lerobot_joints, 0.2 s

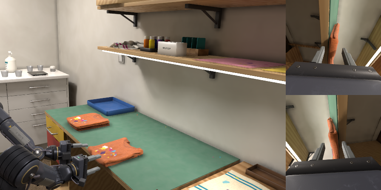R joints -3 15 27 130 -153 50 49, 514 -66 19, 97 21 -8, -9 0 -100, 50. L joints -4 14 25 130 -154 50 50, 513 72 19, 98 -20 -8, 8 0 100, 52. Torso joints 173. Base. Camera 37 -1041 615, 58 78 -24, 81 -59 4
{"right_j1.pos": -3.3, "right_j2.pos": 15.1, "right_j3.pos": 27.0, "right_j4.pos": 129.8, "right_j5.pos": -152.9, "right_j6.pos": 50.0, "right_j7.pos": 49.2, "right_grip.pos": 46, "left_j1.pos": -4.1, "left_j2.pos": 14.3, "left_j3.pos": 25.0, "left_j4.pos": 130.3, "left_j5.pos": -154.1, "left_j6.pos": 49.5, "left_j7.pos": 50.2, "left_grip.pos": 47, "t1.pos": 172.6, "forward.pos": 0.0, "left.pos": 0.0, "turn_left.pos": 0.0}

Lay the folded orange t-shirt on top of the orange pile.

{"right_j1.pos": -3.3, "right_j2.pos": 15.9, "right_j3.pos": 26.9, "right_j4.pos": 128.8, "right_j5.pos": -153.1, "right_j6.pos": 49.7, "right_j7.pos": 48.9, "right_grip.pos": 46, "left_j1.pos": -3.9, "left_j2.pos": 15.0, "left_j3.pos": 24.8, "left_j4.pos": 129.3, "left_j5.pos": -154.4, "left_j6.pos": 49.2, "left_j7.pos": 50.0, "left_grip.pos": 47, "t1.pos": 172.6, "forward.pos": -0.2, "left.pos": 0.0, "turn_left.pos": 0.0}
